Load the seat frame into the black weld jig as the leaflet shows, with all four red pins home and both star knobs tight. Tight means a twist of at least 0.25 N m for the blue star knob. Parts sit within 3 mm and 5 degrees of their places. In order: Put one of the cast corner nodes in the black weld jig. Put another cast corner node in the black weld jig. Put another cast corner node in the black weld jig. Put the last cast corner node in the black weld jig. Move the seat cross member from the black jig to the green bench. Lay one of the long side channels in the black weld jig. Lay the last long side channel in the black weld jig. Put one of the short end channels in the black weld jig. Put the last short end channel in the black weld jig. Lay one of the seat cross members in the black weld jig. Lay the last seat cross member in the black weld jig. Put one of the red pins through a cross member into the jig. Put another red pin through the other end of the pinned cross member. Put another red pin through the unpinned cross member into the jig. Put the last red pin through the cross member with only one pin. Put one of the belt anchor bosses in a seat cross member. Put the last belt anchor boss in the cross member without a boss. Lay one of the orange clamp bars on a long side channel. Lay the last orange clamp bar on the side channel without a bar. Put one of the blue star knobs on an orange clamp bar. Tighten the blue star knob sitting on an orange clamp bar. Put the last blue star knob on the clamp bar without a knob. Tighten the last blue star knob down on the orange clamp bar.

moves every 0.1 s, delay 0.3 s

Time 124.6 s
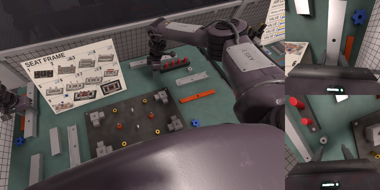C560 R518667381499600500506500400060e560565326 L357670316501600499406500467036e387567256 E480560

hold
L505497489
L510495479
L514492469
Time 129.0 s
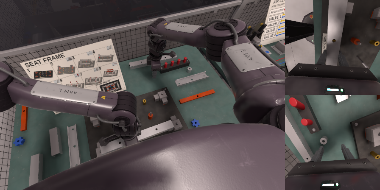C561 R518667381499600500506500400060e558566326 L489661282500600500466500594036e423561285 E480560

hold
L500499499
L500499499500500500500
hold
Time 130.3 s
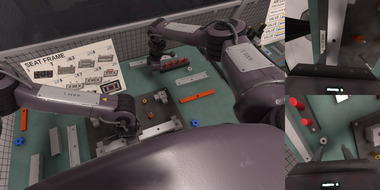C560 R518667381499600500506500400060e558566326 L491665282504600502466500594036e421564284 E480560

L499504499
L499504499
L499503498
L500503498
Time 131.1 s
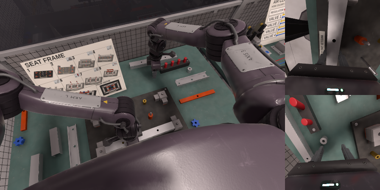C560 R518667381499600500506500400060e558566326 L490669282504600502466500594036e422567284 E480560

L499504498
L499504498
L500504499
L500503499
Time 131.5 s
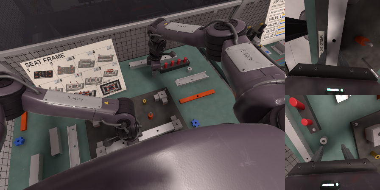C560 R518667381499600500506500400060e558566326 L490672282504600502466500594036e422568283 E480560

L500503499
L499504499
hold
hold
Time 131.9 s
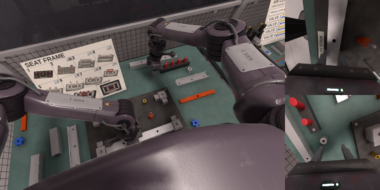C560 R518667381499600500506500400060e558566326 L491674282505600502466500594036e422569283 E480560

hold
L499499499500500500500
hold
L500499499
hold
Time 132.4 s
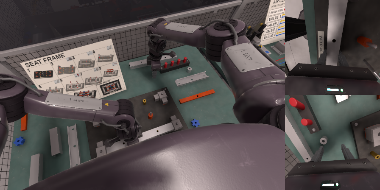C560 R518667381499600500506500400060e558566326 L491674283505600502466500594036e422569283 E480560

L500500499500500500513
hold
hold
hold
hold
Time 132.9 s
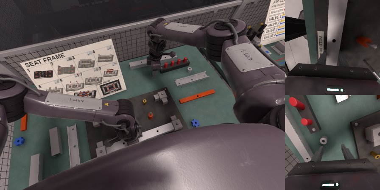C560 R518667381499600500506500400060e558566326 L491674283505600502466500594036e422569283 E480560

hold
L499499498
L499493498
L498486498500500500511
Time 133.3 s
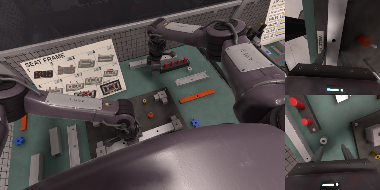C561 R518667381499600500506500400060e558566326 L491674283505600502466500594049e422570283 E480560

L497482498
L496480498
L489483498
L477489498
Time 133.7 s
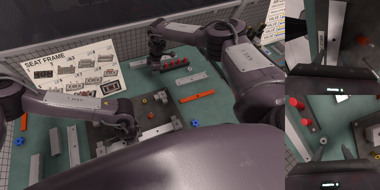C560 R518667381499600500506500400060e558566326 L490669282505600502466500594060e421567283 E480560

L465494497e469487487
L456496496e463486481
L451497496e459486475
L449498496e458486470
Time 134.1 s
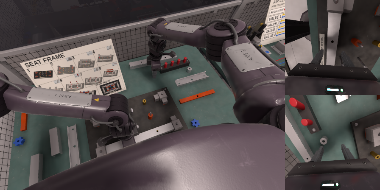C561 R518667381499600500506500400060e558566326 L483664282505600502466500594060e411562280 E480560

L448498496500501500500e460487465
L448499496500502501500e463486464
L447500496500508501500e466491459
L448501496500516500500e468495455
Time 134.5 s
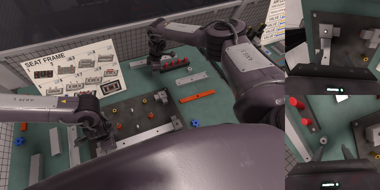C560 R518667381500600500506500400060e558566326 L459663281505600502467500594060e393556267 E480560

L448501495500522500500e472501451
L448501496500526501500e479503455
L447502496500529502500e484501460
L448502496500532502500e488497466
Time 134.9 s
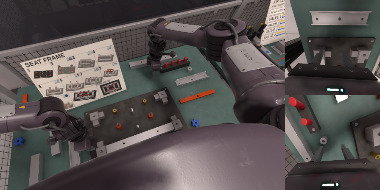C560 R518667381500600500506500400060e559565326 L439663280505600501483500599060e379553247 E480560

L450502497501533501500e492499468
L452502497501533501500e494500472
L452502496500533502500e496500478
L452502497500533502500e497502480
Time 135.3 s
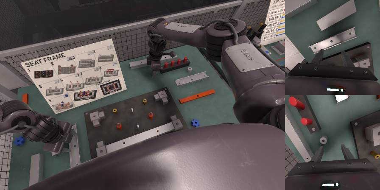C560 R518667381500600500506500400060e558566326 L413664278503600499534500594060e373553230 E480560

L451503497501532501500e499501485
L450504496501532501500e499497489
L449503497501531501500e500499493
L450504497501528501500e500503496
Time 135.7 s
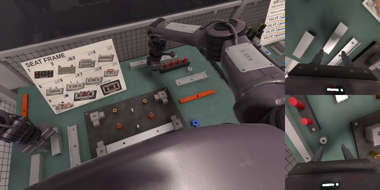C560 R518667381500600500506500400060e559566327 L392666277501600499574500567060e372553220 E480560

L455504497501523501500e500504500
L462505497500517500500
L472505498500511500500
L482505499501507501500
